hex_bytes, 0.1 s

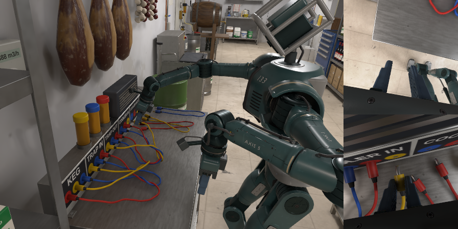R -151 579 1177, -34 94 6, 19 1 98, 16. L 104 505 616, -14 99 3, 18 0 98, 32. Base. Camera 647, 1 42 91, 100 -3 0

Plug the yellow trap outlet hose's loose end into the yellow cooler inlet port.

83C808817800800800FF8800800800800800800B4D800800800
